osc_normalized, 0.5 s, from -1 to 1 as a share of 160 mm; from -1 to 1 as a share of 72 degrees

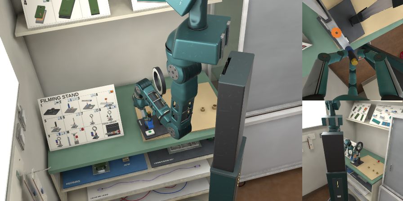R 339 -196 180, -22 -14 -97, -93 34 17, 29, tips 0 -23 152, 20 12 153, -20 11 153. Base. Camera -242 1002 1375, 33 -70 -64, -93 -37 -7

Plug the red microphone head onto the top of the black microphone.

[0.019, -0.006, 0.176, -0.002, -0.006, 0.000, 0.60, 0.000, 0.000, 0.000, 0.000, 0.000, 0.000, 0.000, 0.000, 0.000, 0.000, 0.000, 0.000]
